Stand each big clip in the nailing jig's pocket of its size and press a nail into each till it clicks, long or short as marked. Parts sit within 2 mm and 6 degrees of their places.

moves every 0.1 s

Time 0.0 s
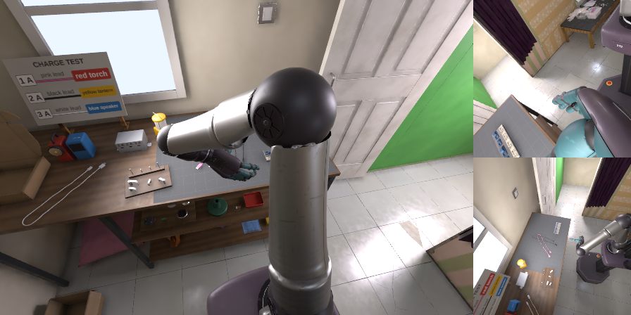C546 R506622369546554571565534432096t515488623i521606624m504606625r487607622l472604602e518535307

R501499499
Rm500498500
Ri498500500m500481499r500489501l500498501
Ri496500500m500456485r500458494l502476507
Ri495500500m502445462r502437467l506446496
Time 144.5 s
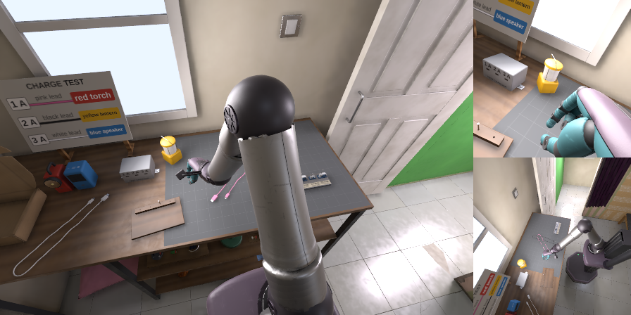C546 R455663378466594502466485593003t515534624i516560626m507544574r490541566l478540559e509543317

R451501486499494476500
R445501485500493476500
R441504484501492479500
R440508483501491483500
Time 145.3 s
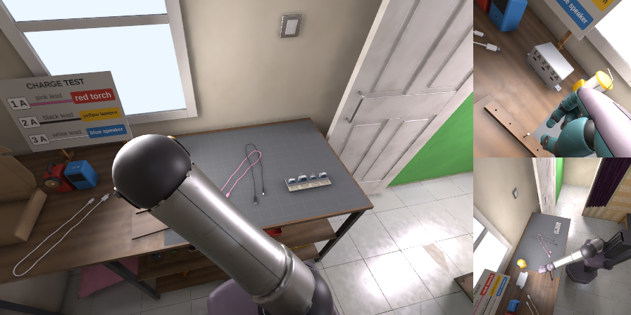C546 R425672369500600500450500587003t515534624i516560626m507544574r490541566l478540559e474553298

R497522498
R500512499
hold
hold
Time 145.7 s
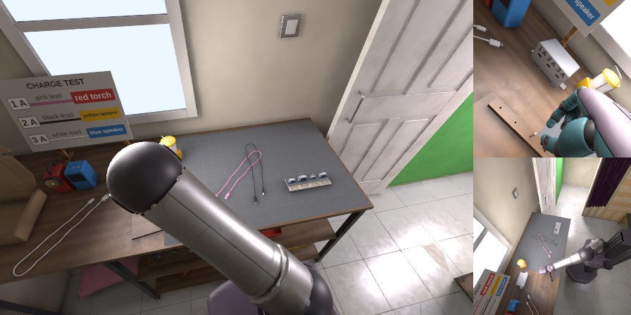C546 R423677369500600500450500587003t515534624i516560626m507544574r490541566l478540559e470557299

hold
hold
hold
R502499500
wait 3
R500505499
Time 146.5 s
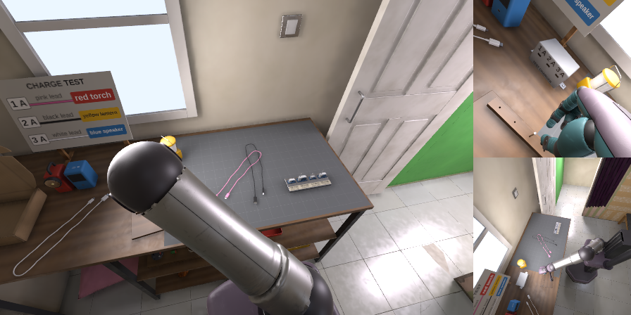C546 R424677369500600500450500587003t515534624i516560626m507544574r490541566l478540559e470557299

R499511499
R498516498
R498517498
R499516498
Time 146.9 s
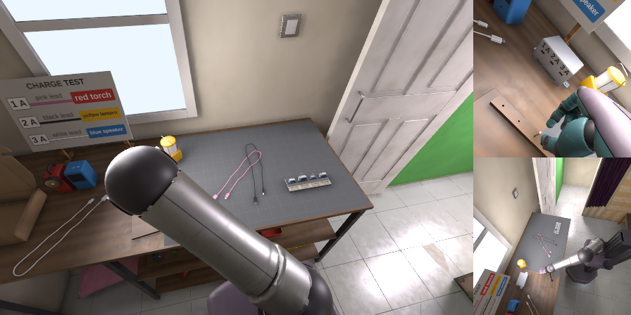C546 R423682369500600500450500587003t515534624i516560626m507544574r490541566l478540559e467561300

R500515499
R501512499
R501510500
R501506500
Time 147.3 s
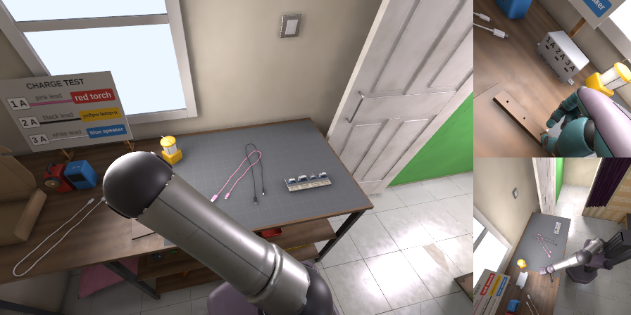C546 R423687369500600500450500587003t515534624i516560626m507544574r490541566l478540559e465564301

hold
R501501499
hold
Rt500505500i500495500
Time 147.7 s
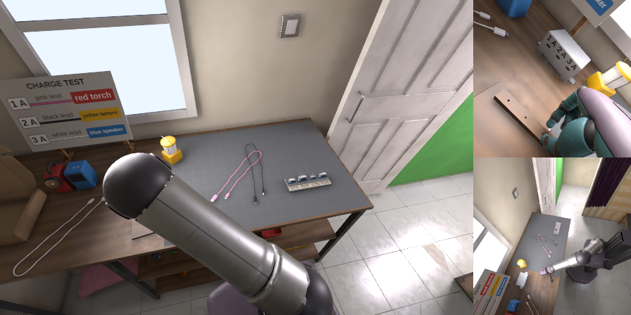C546 R422688369500600500450500587003t515534624i516560626m507544574r490541566l478540559e464565301

hold
Rt500505500i501494500
Rt500505500i501494500
Rt500504500
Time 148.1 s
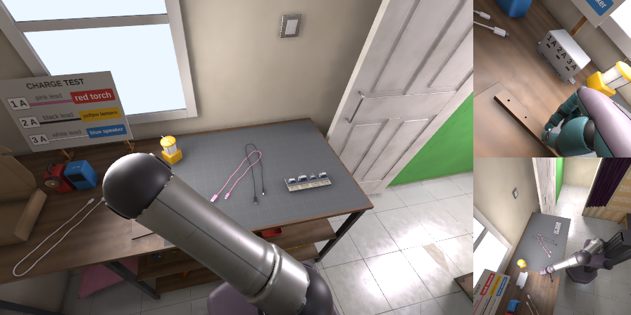C546 R422688369500600500450500587000t515539625i516554626m507544574r490541566l478540559e464565301

Rt500501499i500497499
Rt500502499i500497499m500500499r500500499
Rr500500498l501500499
Rm500500498
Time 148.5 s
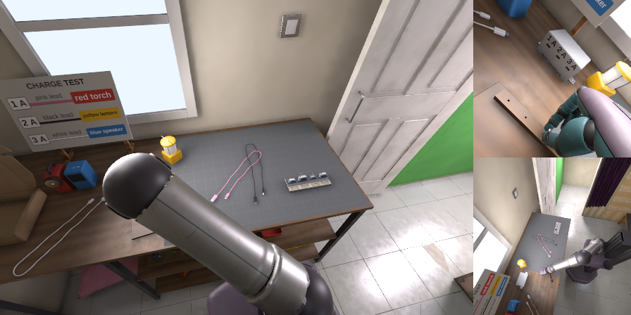C546 R422688369500600500450500587000t515539625i516553626m507544573r490541565l479540559e464565301

hold
R501498500
R501495500
R501492500
R501488499
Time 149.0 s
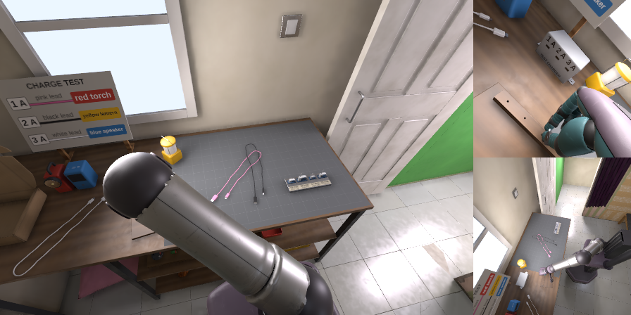C546 R422687369500600500450500587000t515539625i516553626m507544572r490541564l479540558e465564301

R501482499
R501472500500501500500
R506462501500503502500
R514453502499505506500
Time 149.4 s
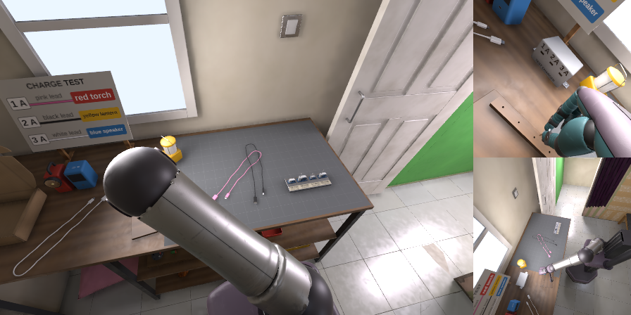C546 R423681369500600500451500587000t515539625i516553626m507544572r490541564l479540558e469559299

R527454504499506511500
R539462507499507517500
R546475508499507520500
R547485508499506523500e560480539
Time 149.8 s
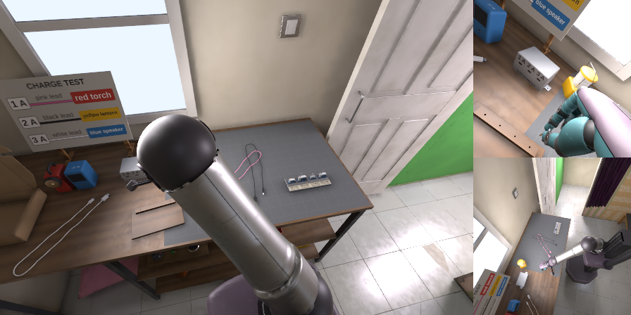C546 R431667371486599500457494590000t515539625i516553626m507544572r490541564l479540558e485547303

R545491507499505524500e558490541
R542495506500504525500
R542497506500504524500
R544498507501504524500
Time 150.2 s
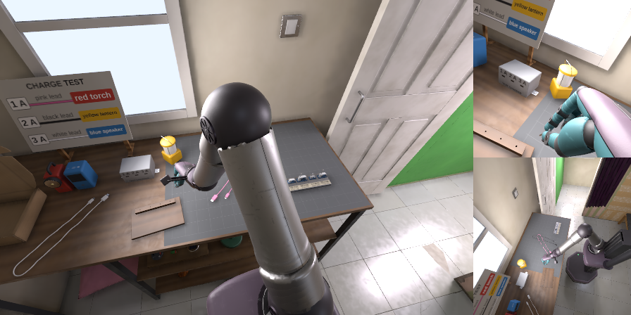C546 R446663374457590502468482593000t515539625i516553626m507544572r490541564l479540558e503544316

R550498509501505521500
R557498511501508517500
R562497513501511512500
R565498515501513506500
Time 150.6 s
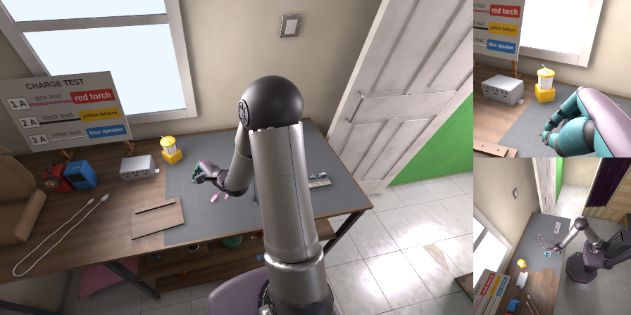C546 R461662377440580507478475594000t515539625i516553626m507544572r490541564l479540558e516547325

R565498516501514503500
R565498517501515501500
R565499517501515500500
R565499517501515500500
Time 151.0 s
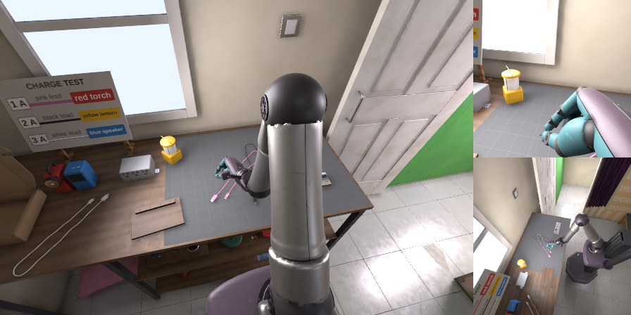C546 R486661384439577520498473596000t515539625i516553626m507544572r490541564l479540558e524546326

R566500517500515500500e518501503
R565501516500515500500
R565501516500515498500
R564501515498515495500
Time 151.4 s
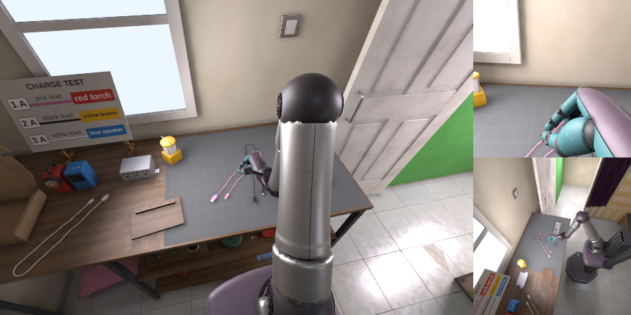C546 R508662390444577530514473595000t515539625i516553626m507544572r490541564l479540558e531547327

R559500513495515491500
R551500510492514486500
R543500508489513483500
R537500507487512481500
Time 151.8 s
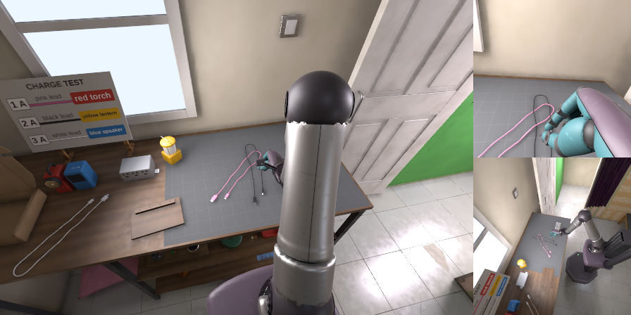C546 R527663394460586532527478594000t515539625i516553626m507544572r490541564l479540558e531544323

R535500506486511480500
R535500504485510480500
R538501504485509481500
R542503503485509481500
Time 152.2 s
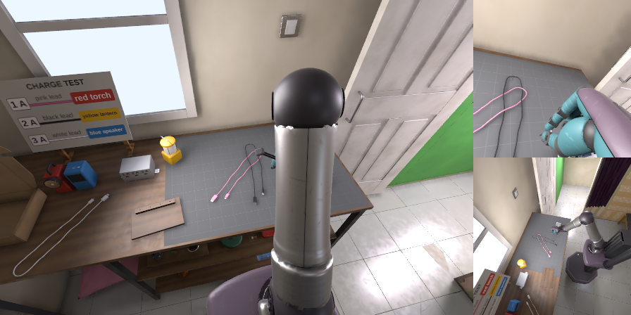C546 R541664396484597519534487593000t515539625i516553626m507544572r490541564l479540558e525541319

R546509503486509483500
R548516503488508487500
R543524502492507491500
R532531501496505495500
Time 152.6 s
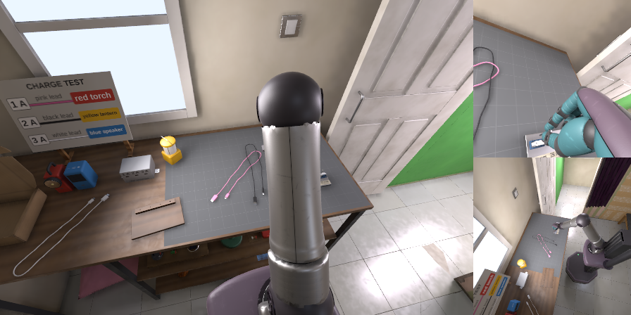C546 R555667396500600506541494591000t515539625i516553626m507544572r490541564l479540558e522546325

R518533500498503497500
R507530500
R502522499
R500512499
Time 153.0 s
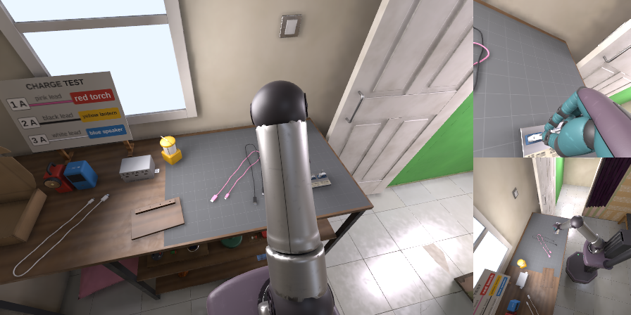C546 R562679396504600503544496590000t515539625i516553626m507544572r490541564l479540558e520554333

R500504499
hold
hold
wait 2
R499500499
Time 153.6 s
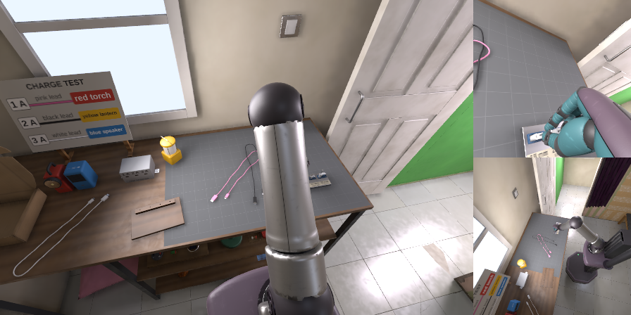C546 R561680396504600503544495590000t515539625i516553626m507544572r490541564l479540558e519555334

hold
hold
hold
R501500499501500500500
R501501499
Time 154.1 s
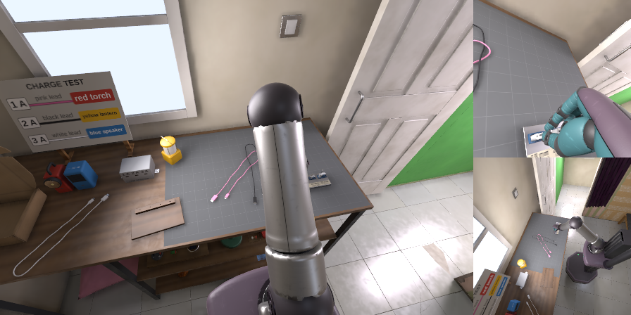C546 R561680396504600503544495590000t515539625i516553626m507544572r490541564l479540558e519555334

R501502499
R500502499
R500502499
R500502499
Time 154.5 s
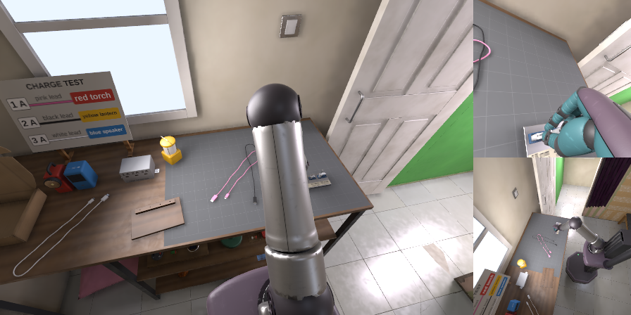C546 R561681396504600504544495590000t515539625i516553626m507544572r490541564l479540558e518556335

R501502499
R501503499
R501505499
R500507499e494508506
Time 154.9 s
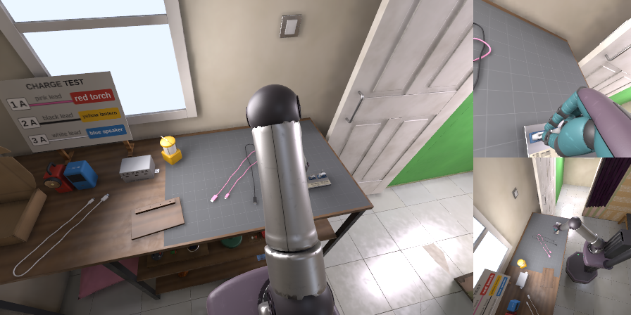C546 R561683396504600504544495590000t515539625i516553626m507544572r490541564l479540558e518557336

R500508499e494509506
R500508499
R500506499
hold
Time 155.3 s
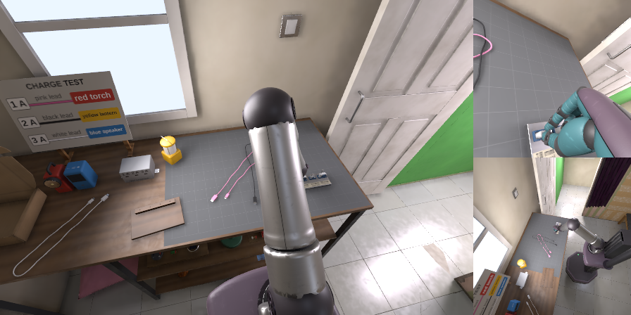C546 R561685396504600504544495590000t515539625i516553626m507544572r490541564l479540558e517559338

hold
hold
Rt501502499i500499499r500500499l500500499
Rt500501500i500499500r500500499l500500499
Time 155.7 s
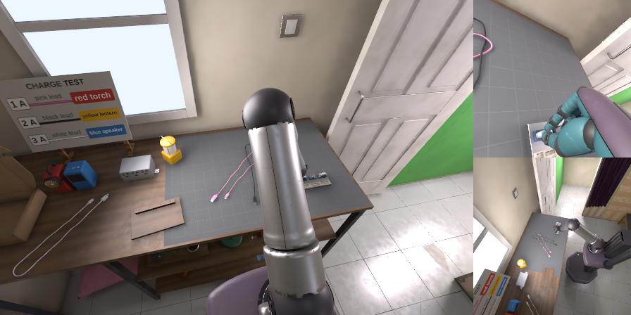C546 R561685396504600504544495590000t515539624i516553626m507544572r490541564l479540558e517559338

Rt500499500i500501500r500500501l500500501
Rt500496500i500503500r500500501l500500501
Rt500494500i499507500
Rt500494499i499510499m500500501
